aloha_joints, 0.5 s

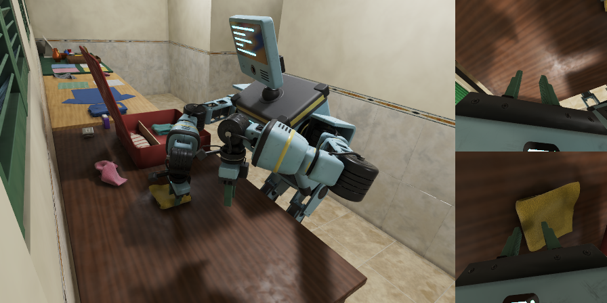R joints 122 -11 -99 51 88 -102 61, 560 26 40, -1 -35 -94, 2 -94 35, 42. L joints 135 53 -85 105 100 -104 8, 495 288 190, 2 5 -100, -70 -71 -5, 36. Torso joints 356. Base. Camera 857 801 654, -50 -74 -45, -85 53 6
[2.349, 0.927, -1.492, 1.827, 1.742, -1.822, 0.138, 0.32, 2.123, -0.199, -1.732, 0.893, 1.530, -1.775, 1.061, 0.38, 0.356, 0.000, 0.000, 0.000]

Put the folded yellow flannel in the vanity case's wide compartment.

[2.348, 0.926, -1.492, 1.824, 1.741, -1.821, 0.137, 0.32, 2.087, -0.220, -1.754, 0.859, 1.502, -1.761, 1.054, 0.38, 0.356, 0.000, 0.000, 0.000]
